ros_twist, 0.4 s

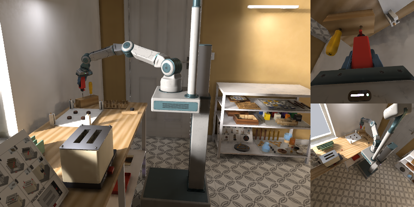R 808 -254 204, 36 -22 -91, 51 86 0, 42. Base. Camera -5 1640 623, 10 -95 -29, -99 -11 1

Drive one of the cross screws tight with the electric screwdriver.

twist: {linear: {x: -0.066, y: 0.117, z: 0.095}, angular: {x: 0.00, y: 0.00, z: 0.00}}
gripper: {position: 0.032}
cmd_vel: {linear: {x: 0.000, y: 0.000}, angular: {z: 0.000}}
